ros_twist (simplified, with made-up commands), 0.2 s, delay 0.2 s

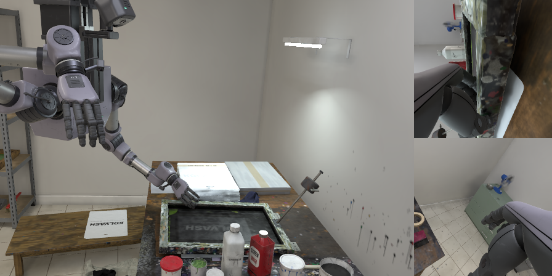R 404 -446 1440, 5 1 -100, 78 -62 3, 96, tips 15 -12 123, 26 105 124, 5 106 125, -16 106 122, -40 102 103. L 398 345 889, 73 27 -62, -39 92 -6, 26, tips 14 -29 124, 23 -70 126, 5 -71 126, -12 -62 122, -31 -63 110. Base. Camera 879 -1090 1667, -28 92 -28, 95 30 6

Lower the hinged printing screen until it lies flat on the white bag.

right_twist: {linear: {x: 0.000, y: 0.000, z: 0.000}, angular: {x: 0.00, y: 0.00, z: 0.00}}
right_gripper: {position: 0.096}
right_thumb: {thumb_x: 0.000, thumb_y: 0.000, thumb_z: 0.000}
right_index: {index_x: 0.000, index_y: 0.000, index_z: 0.000}
right_middle: {middle_x: 0.000, middle_y: 0.000, middle_z: 0.000}
right_ring: {ring_x: 0.000, ring_y: 0.000, ring_z: 0.000}
right_little: {little_x: 0.000, little_y: 0.000, little_z: 0.000}
left_twist: {linear: {x: -0.001, y: 0.000, z: -0.015}, angular: {x: 0.01, y: -0.02, z: 0.02}}
left_gripper: {position: 0.012}
left_thumb: {thumb_x: 0.000, thumb_y: 0.000, thumb_z: 0.000}
left_index: {index_x: 0.000, index_y: 0.000, index_z: 0.000}
left_middle: {middle_x: 0.000, middle_y: 0.000, middle_z: 0.000}
left_ring: {ring_x: 0.000, ring_y: 0.000, ring_z: 0.000}
left_little: {little_x: 0.000, little_y: 0.000, little_z: 0.000}
cmd_vel: {linear: {x: 0.000, y: 0.000}, angular: {z: 0.00}}
